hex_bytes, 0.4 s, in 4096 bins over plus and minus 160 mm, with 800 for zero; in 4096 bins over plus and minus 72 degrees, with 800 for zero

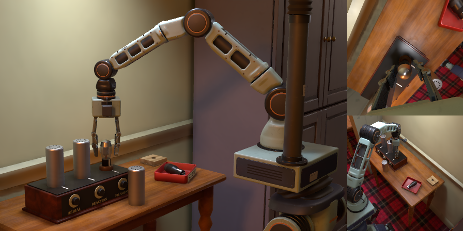R -229 506 1821, -2 100 0, 98 2 19, 56. Base. Camera 666, 0 21 98, 100 -1 0

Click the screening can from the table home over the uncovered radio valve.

7C28026A87FD80E7F98BB800800800
